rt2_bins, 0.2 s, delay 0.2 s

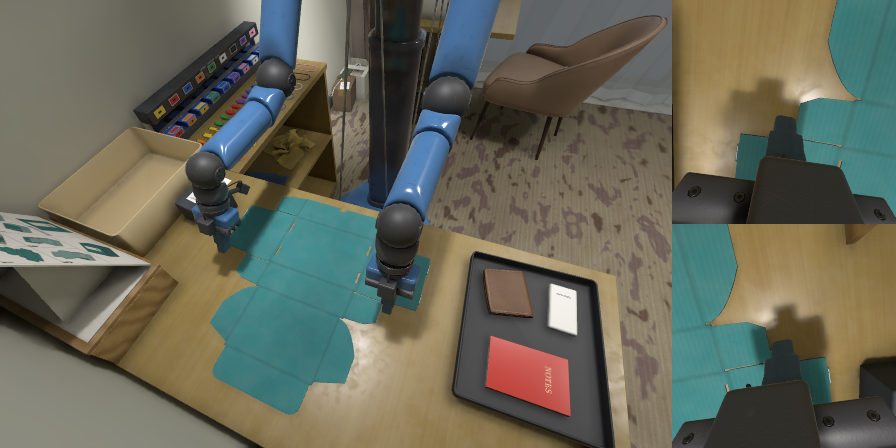R 654 -242 895, 26 -6 -96, -5 -100 5, 0. L 675 189 894, 26 4 -97, -5 -100 -6, 0. Base. Camera 927 215 1543, -53 -26 -81, -34 94 -8

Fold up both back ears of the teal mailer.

0 128 129 122 128 128 128 255 128 128 122 128 128 128 255 128 128 128
